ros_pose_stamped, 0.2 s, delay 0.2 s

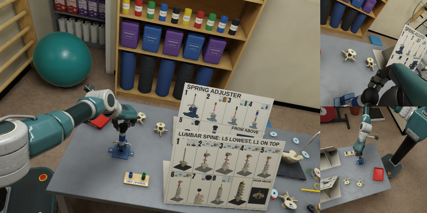R 549 -134 179, 1 0 -100, 89 46 1, 28, tips 15 25 124, 24 68 125, 5 68 125, -10 43 56, -22 41 51. Base. Camera 426 -710 846, 31 67 -67, 95 -27 16
pose: {position: {x: 0.5488, y: -0.1341, z: 0.1790}, orientation: {x: 0.519, y: 0.855, z: 0.003, w: 0.002}}
gripper: {position: 0.0277}
thumb: {thumb_x: 0.0148, thumb_y: 0.0252, thumb_z: 0.1242}
index: {index_x: 0.0242, index_y: 0.0676, index_z: 0.1255}
middle: {middle_x: 0.0055, middle_y: 0.0682, middle_z: 0.1250}
ring: {ring_x: -0.0100, ring_y: 0.0431, ring_z: 0.0560}
little: {little_x: -0.0217, little_y: 0.0414, little_z: 0.0507}
base: {forward: 0.0000, left: 0.0000, turn_left: 0.000}

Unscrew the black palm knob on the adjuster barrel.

pose: {position: {x: 0.5484, y: -0.1334, z: 0.1785}, orientation: {x: 0.531, y: 0.847, z: 0.005, w: 0.002}}
gripper: {position: 0.0294}
thumb: {thumb_x: 0.0147, thumb_y: 0.0240, thumb_z: 0.1242}
index: {index_x: 0.0241, index_y: 0.0686, index_z: 0.1255}
middle: {middle_x: 0.0055, middle_y: 0.0691, middle_z: 0.1251}
ring: {ring_x: -0.0101, ring_y: 0.0433, ring_z: 0.0558}
little: {little_x: -0.0214, little_y: 0.0414, little_z: 0.0507}
base: {forward: -0.0001, left: 0.0001, turn_left: 0.000}
